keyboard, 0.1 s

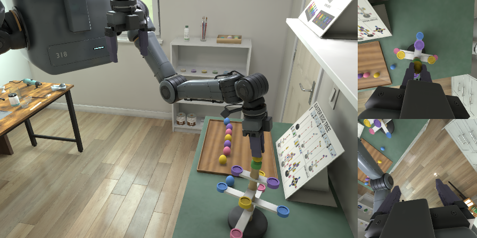R -152 215 802, 0 100 0, -76 0 -65, 94. L 240 492 686, 18 98 -11, -53 0 -85, 19. Base. Camera 816, -1 48 88, 100 1 0

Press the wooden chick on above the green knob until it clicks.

L> f1 z17
